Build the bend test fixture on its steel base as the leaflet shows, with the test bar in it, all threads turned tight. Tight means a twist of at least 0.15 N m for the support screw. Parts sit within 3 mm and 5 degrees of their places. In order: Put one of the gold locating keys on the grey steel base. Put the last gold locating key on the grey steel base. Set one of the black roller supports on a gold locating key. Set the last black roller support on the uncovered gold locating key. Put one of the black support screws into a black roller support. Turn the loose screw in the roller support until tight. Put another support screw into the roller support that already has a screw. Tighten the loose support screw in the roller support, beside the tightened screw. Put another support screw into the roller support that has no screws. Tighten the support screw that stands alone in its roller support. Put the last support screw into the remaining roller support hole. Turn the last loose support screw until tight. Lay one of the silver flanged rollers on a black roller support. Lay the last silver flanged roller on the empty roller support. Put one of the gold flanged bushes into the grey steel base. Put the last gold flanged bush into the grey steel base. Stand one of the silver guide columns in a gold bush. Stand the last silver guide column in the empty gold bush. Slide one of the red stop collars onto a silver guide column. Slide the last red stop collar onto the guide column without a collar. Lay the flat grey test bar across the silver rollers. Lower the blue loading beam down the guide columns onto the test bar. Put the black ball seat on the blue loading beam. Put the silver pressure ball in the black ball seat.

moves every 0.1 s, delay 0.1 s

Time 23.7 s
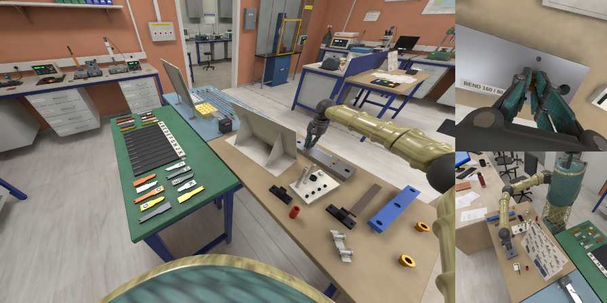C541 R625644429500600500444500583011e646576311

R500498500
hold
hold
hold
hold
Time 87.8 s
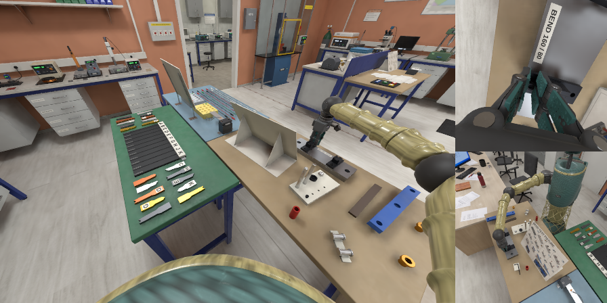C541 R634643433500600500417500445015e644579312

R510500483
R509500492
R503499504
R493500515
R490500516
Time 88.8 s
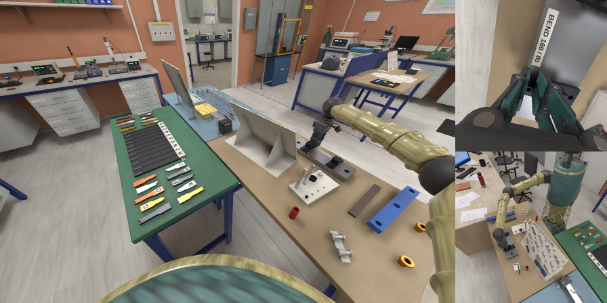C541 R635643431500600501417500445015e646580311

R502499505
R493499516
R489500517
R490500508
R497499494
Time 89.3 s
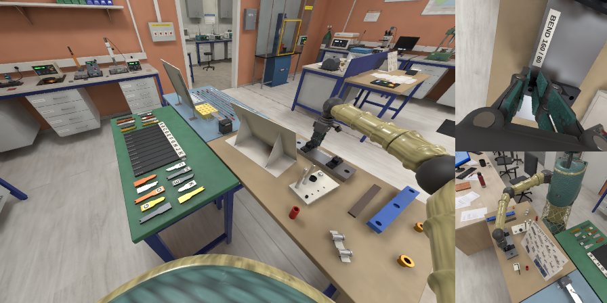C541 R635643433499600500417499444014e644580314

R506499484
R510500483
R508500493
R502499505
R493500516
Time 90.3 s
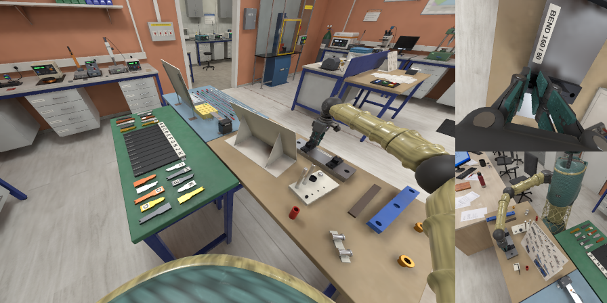C541 R634643433500600501417500445015e644580313

R510500489
R505500501
R495500514
R491499515
R490499508
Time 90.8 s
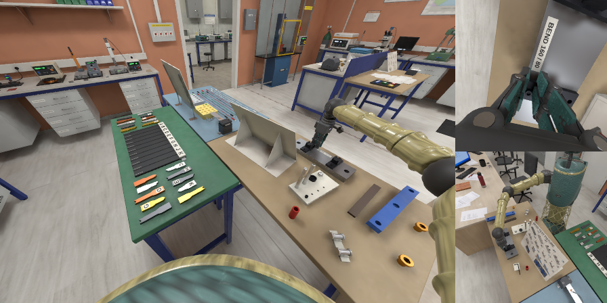C541 R636643432499600500417500444016e645580312

R496500498
R505500486
R508500485500500500500e514504487
R509500491
R503500503
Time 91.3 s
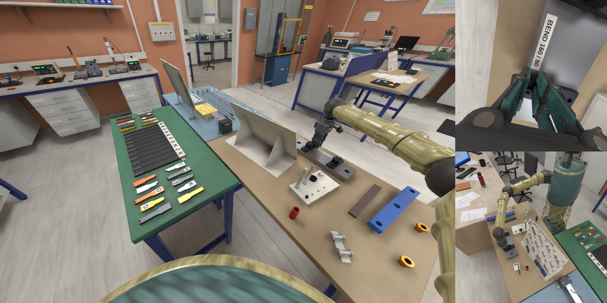C541 R636643429500600501417501445014e648580309

R494500515
R490500517
R489500509
R496500496
R505499485
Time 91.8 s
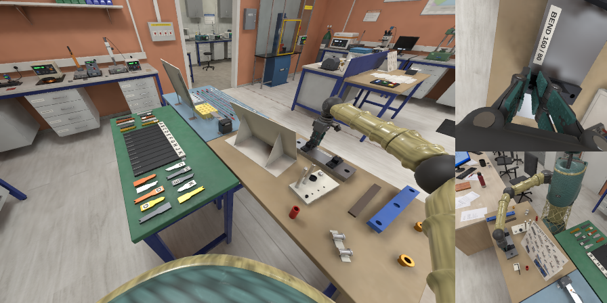C541 R634643433500600500417500444015e644580312

R510500483
R509500491
R503500503
R493500516
R490500518500497500500
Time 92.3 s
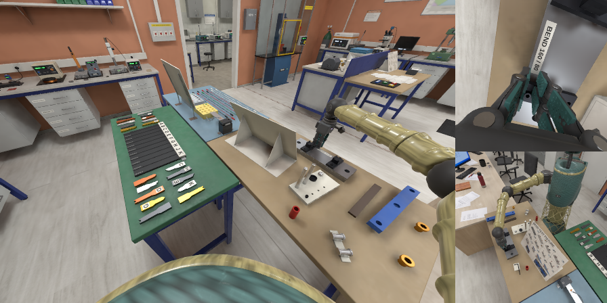C541 R637643430500600500417500444015e647580310

R490500513501491499500
R494499506501490499500
R497499503501494500500
hold
hold
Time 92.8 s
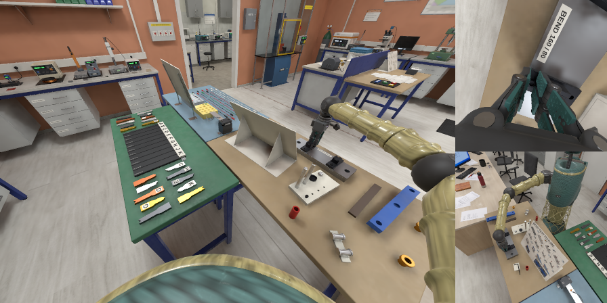C541 R633643434500600500424500435014e642580315

hold
R500500500500500500486
hold
hold
R499499501
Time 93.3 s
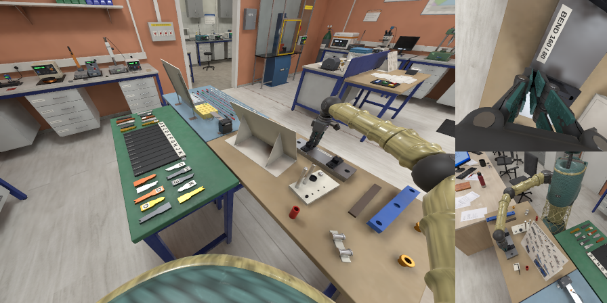C541 R633643434500600500424500435007e642580315

hold
hold
R499499501500506500500
R499499501500512500500
R499499501501514500500
R499499501501514500500
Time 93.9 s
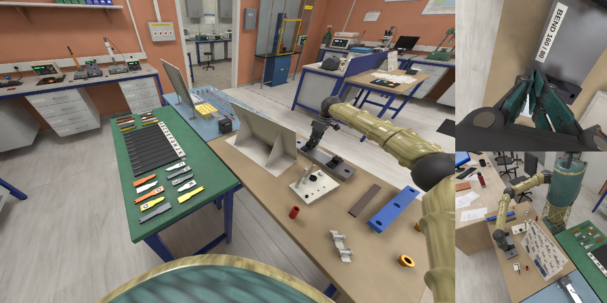C541 R633643434500600500419499441005e642580315

R499499501500511500500
R499499501500508500500
R499499501500506500500
R499499501501506500500
R499500500500500500500
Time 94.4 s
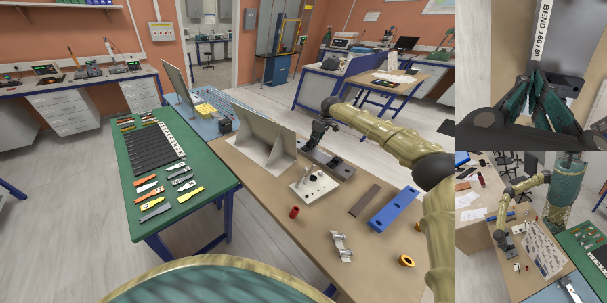C541 R633643434500600500410500456005e642579315

hold
hold
hold
hold
R499500500500499500510
R499500500500499500507
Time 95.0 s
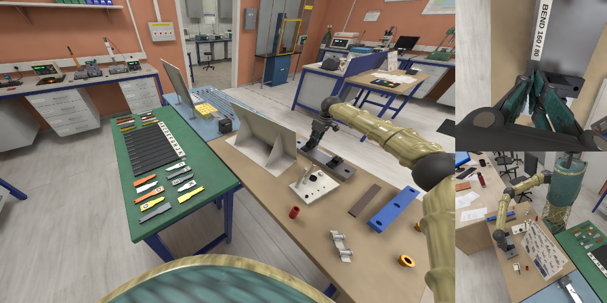C541 R633643434500600500411500455007e642579315

hold
R500501500
hold
hold
hold
R500485500
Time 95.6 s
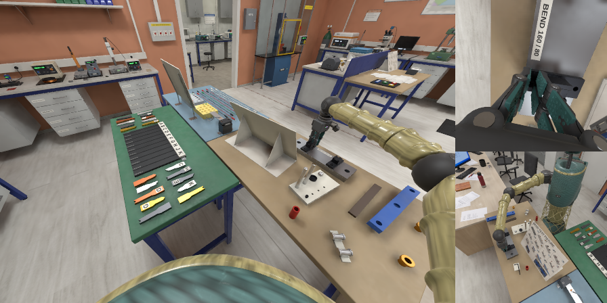C541 R633643434500600500411499455013e642579315

R499471498
R497465490500496500500
R494470480500491500500
R491482466500484500500
R488495452500477500500
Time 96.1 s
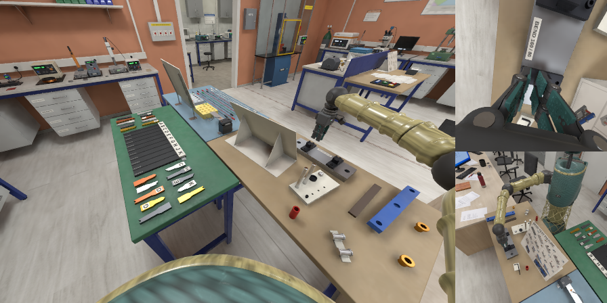C541 R631629426500600500418500443013e650572307

R486501444499474500500e537502456
R485503442499473501500
R484505442499473501500
R484505442499473501500
R484505442499473501500e523506462
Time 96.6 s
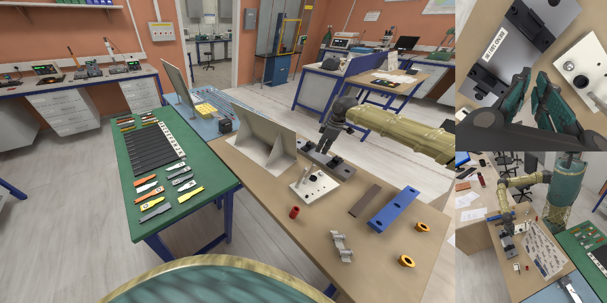C541 R624630398501600501451502413013e665572288

R484505443498473501500
R484506443498473500500
R483506443499473500500
R481505443499473501500e514506465
R479506445499473501500e512508468
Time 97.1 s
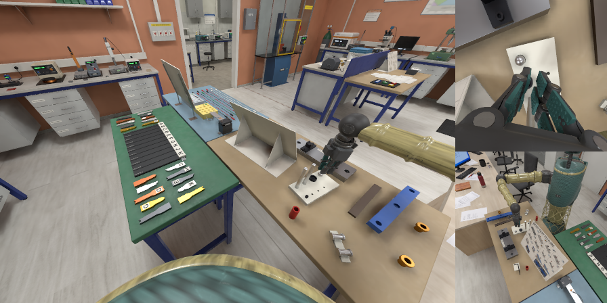C541 R615633367501600502501502400013e676573266

R473509454499474501500
R468512465498476500500
R468515482498480500500
R474515497499486501500
R485510502499492501500
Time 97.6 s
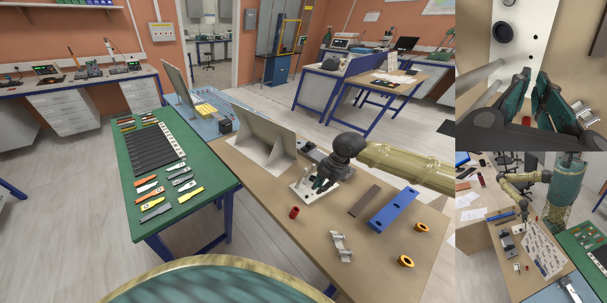C541 R600639349500600501543501410013e680576258

hold
R499500500500500500500
hold
R497500500500500500509
R488504494
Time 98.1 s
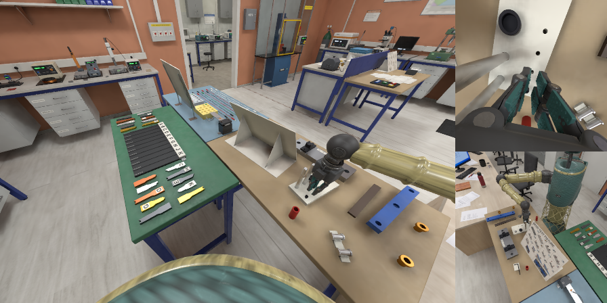C541 R597641349500600501546500411015e678577261

R479509489500501500500e496506509
R481515491e497510508
R490519496
R497513498
hold
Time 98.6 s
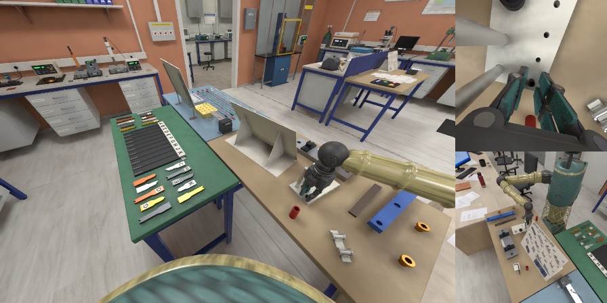C541 R590647346500600500545500411022e677579264

hold
R499500500
R499500500500500500478
hold
hold
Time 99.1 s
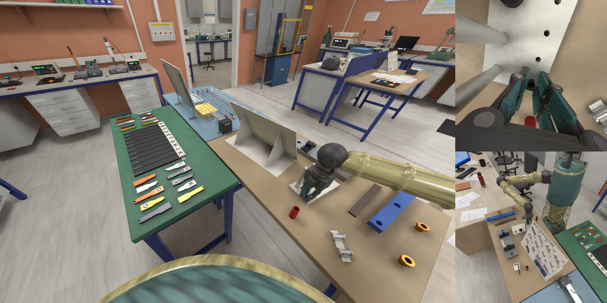C541 R590648346500600501545500411007e677580264

hold
hold
hold
R501486501500501500500
R506472502500503500500
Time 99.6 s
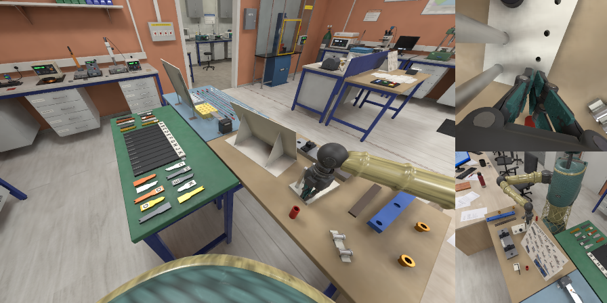C541 R590645346500600501545501411006e677579264

R520469505500509500500
R535476509499516500500e506493482
R547486516499521500500e507497480
R553494523500524500500e504500486
R548497533500526499500e501502498
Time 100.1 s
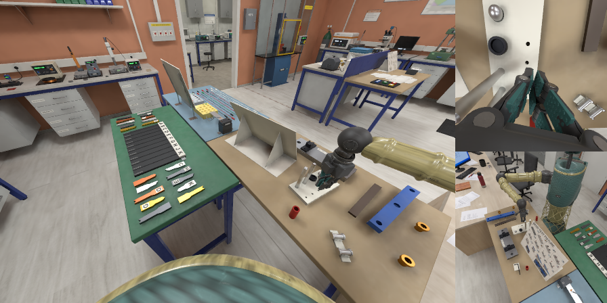C541 R610635353499600500515500401006e680575255

R539498543500526499500
R526499553500527499500
R512498558501526499500
R500498561501526498500e479497549
R492499561501526499500e476499550
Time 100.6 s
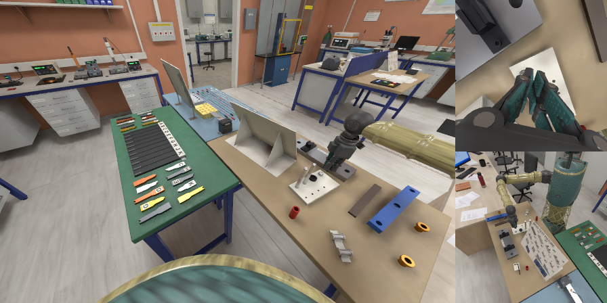C541 R623634381499600499465499406006e673574273

R489502561501526499500e472501552
R488502562502526499500e469500551
R488503562502526499500e466500550
R488503558501525499500e465502546
R489505548501520499500e468503539
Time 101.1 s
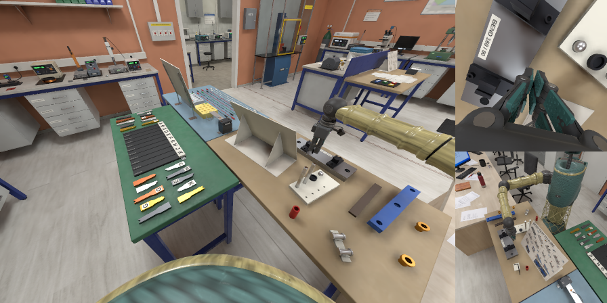C541 R618634414499600499425498434006e656574300

R492507535502514498500e476505528
R495505518502508499500e488503513
Re497500503
R499500500
hold
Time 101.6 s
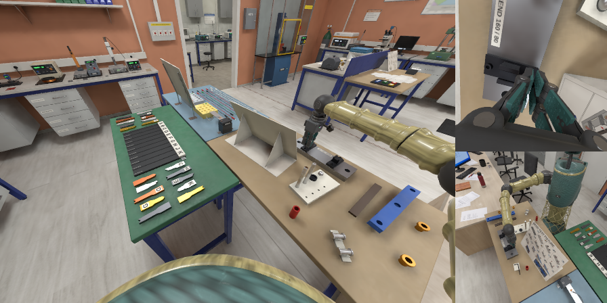C541 R616636423500600500416500445006e649575308

hold
hold
R499501500
R499503500
R499505500
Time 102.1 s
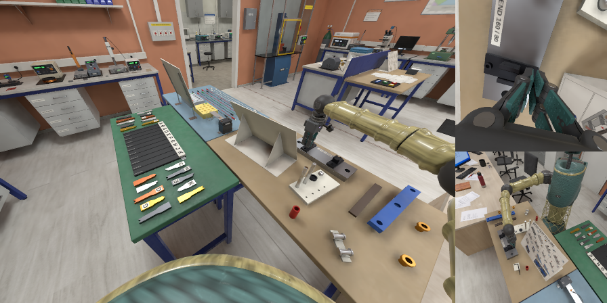C541 R616637423500600500417500445006e649575308

R500506500
R500505500
R499505500
R499505500
R499506500
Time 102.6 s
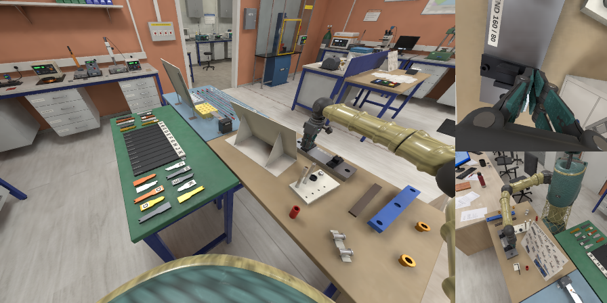C541 R616640423500600500417500445006e649577308

R500504500
hold
R499501500
hold
hold
R500500500
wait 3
R499500500500500500510
R499500500500500500508
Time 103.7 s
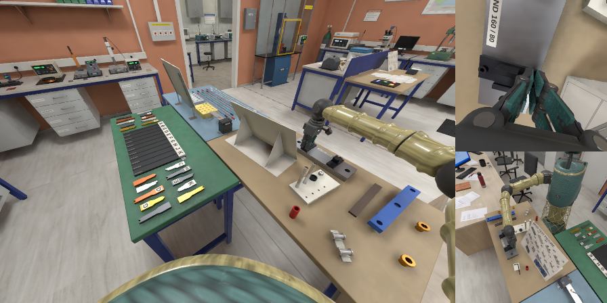C541 R616641423500600500417500445006e650577308

hold
hold
R500500500
R501501498
R500502497
R498501497
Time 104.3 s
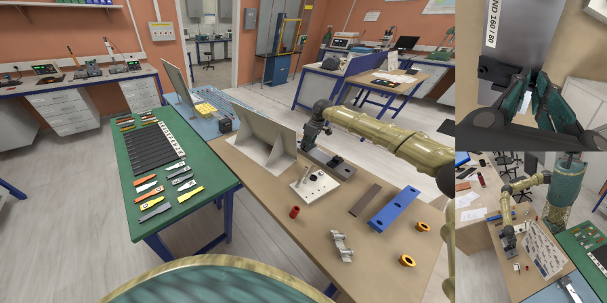C541 R617642422500600500417500445014e650577307

R499500494
R505500486
R509500482
R509499490499500500500
R503499503
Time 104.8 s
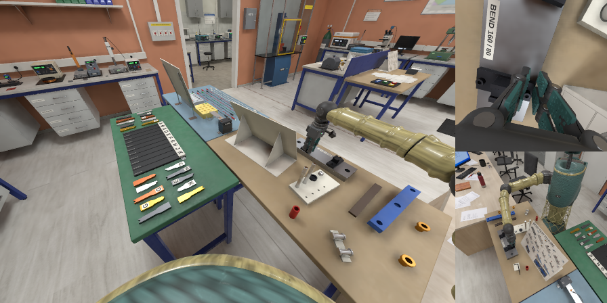C541 R620642418500600501416500445014e654577303

R494500515
R489500517
R490500509
R495499497
R504499486
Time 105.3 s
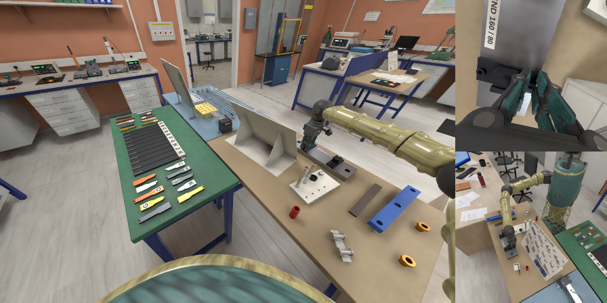C541 R617642422500600500416500445015e650577307

R509499483
R509499490
R504499502
R494500514
R489500517
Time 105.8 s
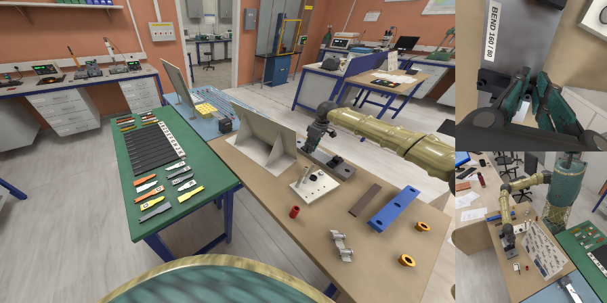C541 R619642420500600500417500445015e652577305

R490500509
R495499497
R505499486
R510499482e515503483
R509499489
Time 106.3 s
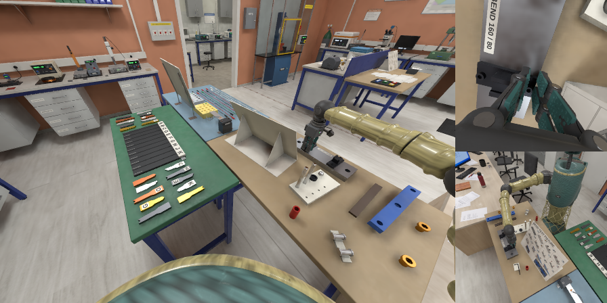C541 R619642418500600501416501445015e653576303

R504499502
R495499514
R489499517
R490500510
R495500497
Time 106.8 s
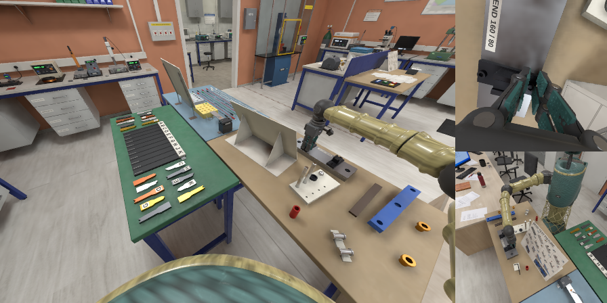C541 R617641422500600499417499445014e651577306

R504499485
R510499482
R509499490
R503499503
R494500515
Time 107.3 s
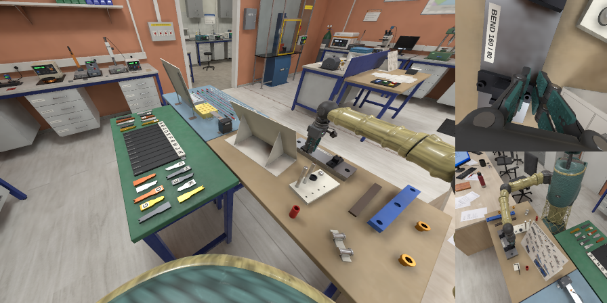C541 R620641418500600500417500445015e653576304

R489500518
R490500509
R496500497
R505499485
R510499482
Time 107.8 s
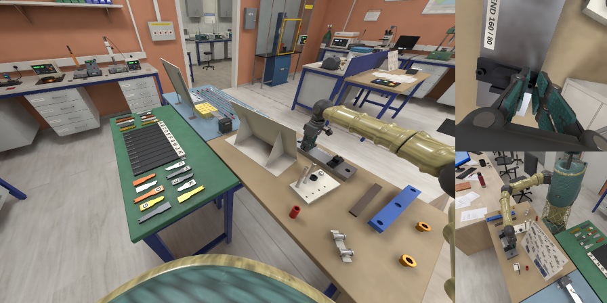C541 R618642420500600500416500445015e652576305

R509499490
R503499503
R494500514
R489501517
R490502509
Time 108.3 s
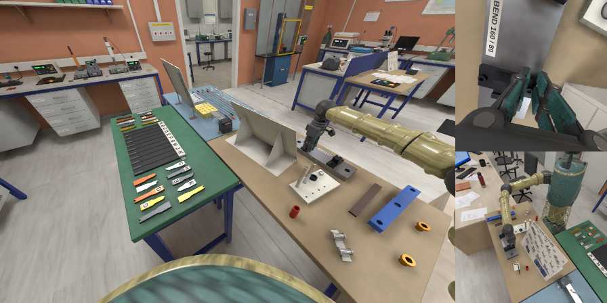C541 R618641422500600500417500445014e651576307

R495501497e502504498
R504500486
R509501482
R510501489
R505500501
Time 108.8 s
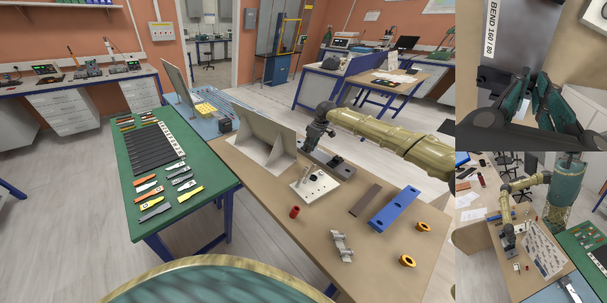C541 R619642418500600501416501445015e653577303

R495499513
R490499517
R489500511
R494500499
R503499487
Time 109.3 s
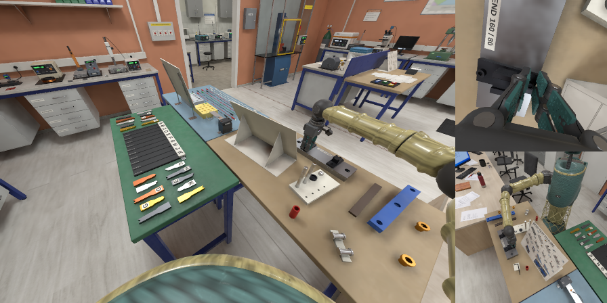C541 R617642422500600499417500445015e650577307

R509499483
R510499489
R505499499
R496499512
R491500516
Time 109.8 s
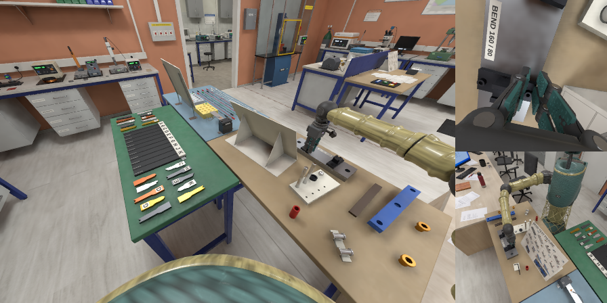C541 R619642420500600500417500445015e652577305

R490500510
R494499499
R503499487
R509499483
R509499490
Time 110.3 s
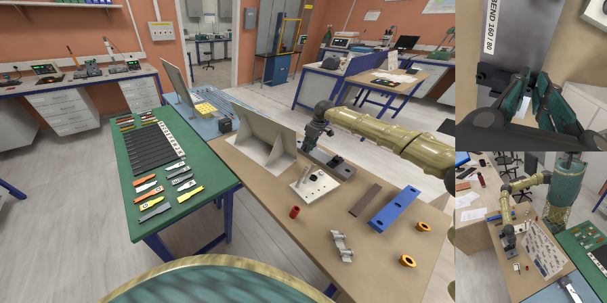C541 R618642419500600500416501445015e652576305

R504500502
R495500514
R490500518500498500500
R491499513501492499500
R494499507501489499500e496502503
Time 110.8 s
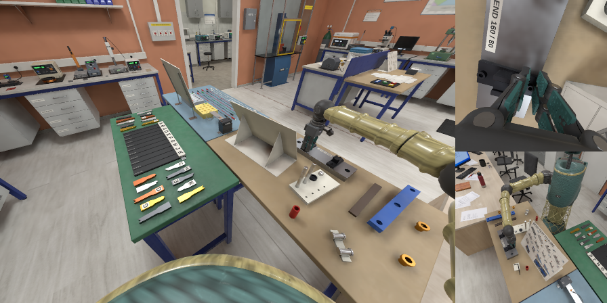C541 R617642422499600499418499442014e650576307

R497500503501493500500e499503501
hold
hold
hold
hold
